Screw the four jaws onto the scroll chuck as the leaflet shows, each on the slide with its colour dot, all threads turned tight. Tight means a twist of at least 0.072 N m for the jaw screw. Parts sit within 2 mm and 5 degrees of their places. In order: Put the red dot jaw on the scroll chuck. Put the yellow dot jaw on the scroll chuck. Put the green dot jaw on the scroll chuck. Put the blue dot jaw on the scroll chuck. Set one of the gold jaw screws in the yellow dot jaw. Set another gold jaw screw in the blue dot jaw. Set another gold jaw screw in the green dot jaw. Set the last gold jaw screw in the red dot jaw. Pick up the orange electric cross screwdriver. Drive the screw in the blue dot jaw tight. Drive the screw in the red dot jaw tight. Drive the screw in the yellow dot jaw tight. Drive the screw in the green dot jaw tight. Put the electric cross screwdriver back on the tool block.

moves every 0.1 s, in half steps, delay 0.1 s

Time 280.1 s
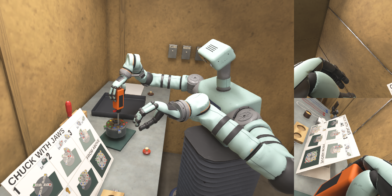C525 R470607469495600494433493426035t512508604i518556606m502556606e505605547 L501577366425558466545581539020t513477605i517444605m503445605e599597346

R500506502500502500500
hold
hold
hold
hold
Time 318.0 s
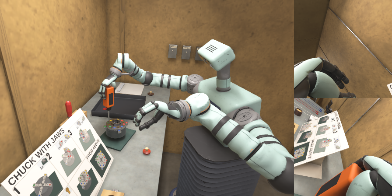C525 R456607474496599490431490428036t511507604i517555605m504556606e506605549 L501577366425558466545581539020t513477605i517444605m503445605e599597346

R500510500
R502510500498500500500
R502508500
hold
R500510500
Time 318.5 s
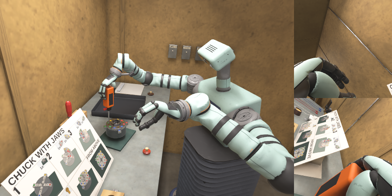C525 R456607474495599490431490428036t512507604i519555606m504556606e506605549 L501577366425558466545581539020t513477605i517444605m503445605e599597346

hold
hold
Rt510543486m500480490
hold
hold
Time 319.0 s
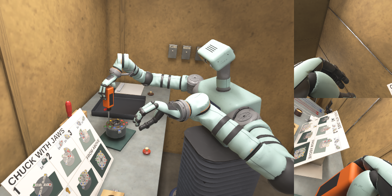C525 R456607473496599489432490428035t508508604i520554606m507557606e506605549 L501577366425558466545581539020t513477605i517444605m503445605e599597346

R500510502t514543486m497478489
hold
R500508502t517542486i496473486m496476488
R500496502500500500500
Rt519543486
